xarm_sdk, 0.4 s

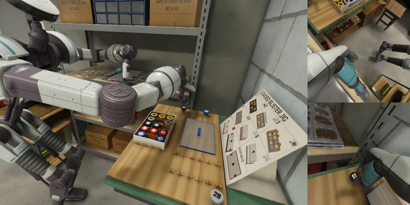R 887 146 919, -2 4 -100, 91 42 0, 11, tips 21 36 153, 23 80 155, 9 54 93. L 383 348 984, -73 14 -67, -51 53 67, 119, tips 21 14 152, 30 -130 154, 6 -130 154. Base. Camera 645 -735 1352, 3 90 -44, 100 -2 4
right.set_servo_cartesian([887.4, 145.5, 919.2, -179.9, -2.3, 114.8])
right.set_gripper_position(77)
right.move_thumb(20.9, 35.9, 153.2)
right.move_index(23.2, 80.2, 154.9)
right.move_middle(9.0, 53.9, 93.1)
left.set_servo_cartesian([383.0, 348.3, 983.7, 134.6, -18.6, -118.3])
left.set_gripper_position(850)
left.move_thumb(21.4, 13.5, 151.9)
left.move_index(29.9, -129.6, 153.6)
left.move_middle(5.8, -130.1, 154.5)
base.move(0.0, 0.0, 0.0)

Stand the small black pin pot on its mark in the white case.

right.set_servo_cartesian([885.5, 149.3, 903.8, -180.0, -2.4, 114.8])
right.set_gripper_position(79)
right.move_thumb(21.1, 35.8, 153.1)
right.move_index(22.5, 80.7, 154.8)
right.move_middle(9.0, 53.9, 93.2)
left.set_servo_cartesian([382.6, 347.9, 984.1, 134.6, -18.5, -118.3])
base.move(0.0, -0.2, 0.0)
